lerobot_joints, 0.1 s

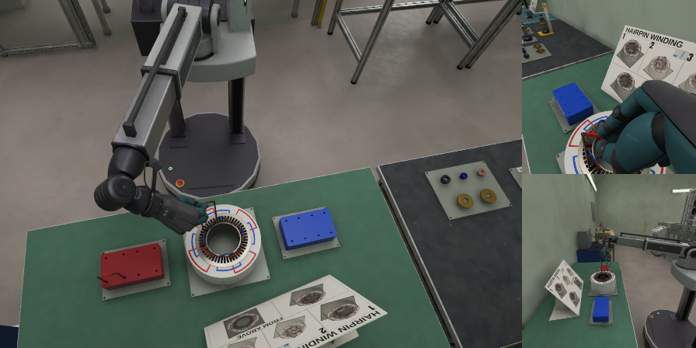R joints 14 96 222 49 -100 -37, 712 1 267, -44 42 -80, 72 69 -3, 0, tips 15 40 122, 24 53 121, 7 54 122, -8 28 68, -16 30 59. Torso joints 699. Base. Camera 1055 54 1081, -46 12 -88, 12 99 7
{"j1.pos": 14.0, "j2.pos": 96.0, "j3.pos": 221.7, "j4.pos": 49.2, "j5.pos": -99.5, "j6.pos": -37.4, "grip.pos": 0, "thumb_x.pos": 14.7, "thumb_y.pos": 40.2, "thumb_z.pos": 121.5, "index_x.pos": 23.5, "index_y.pos": 52.9, "index_z.pos": 120.6, "middle_x.pos": 7.3, "middle_y.pos": 53.7, "middle_z.pos": 122.4, "ring_x.pos": -8.0, "ring_y.pos": 28.2, "ring_z.pos": 67.7, "little_x.pos": -15.9, "little_y.pos": 30.3, "little_z.pos": 59.1, "t1.pos": 698.7, "forward.pos": 0.0, "left.pos": 0.0, "turn_left.pos": 0.0}

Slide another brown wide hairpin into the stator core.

{"j1.pos": 14.0, "j2.pos": 95.6, "j3.pos": 221.7, "j4.pos": 49.2, "j5.pos": -99.2, "j6.pos": -37.7, "grip.pos": 0, "thumb_x.pos": 17.0, "thumb_y.pos": 56.9, "thumb_z.pos": 114.1, "index_x.pos": 22.0, "index_y.pos": 46.0, "index_z.pos": 118.2, "middle_x.pos": 5.9, "middle_y.pos": 45.4, "middle_z.pos": 118.4, "ring_x.pos": -8.6, "ring_y.pos": 28.3, "ring_z.pos": 64.6, "little_x.pos": -15.1, "little_y.pos": 30.4, "little_z.pos": 61.4, "t1.pos": 698.7, "forward.pos": 0.0, "left.pos": 0.0, "turn_left.pos": 0.0}
